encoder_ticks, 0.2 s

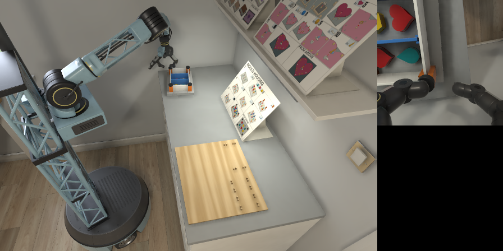R joints 4 66 52 80 -58 61 -81, 778 337 78, 2 -2 -100, -78 62 -3, 35, tips 0 -29 154, 30 124 157, 0 29 160, -30 125 157. Torso joints 598. Camera 50 -967 966, 41 57 -71, 82 -57 1
2091,2803,2644,2960,1390,2746,1121,35,0,-29,154,30,124,157,0,29,160,-30,125,157,598

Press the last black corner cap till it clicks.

2099,2793,2657,2957,1414,2763,1103,60,0,-49,168,30,124,157,0,38,166,-30,124,158,598
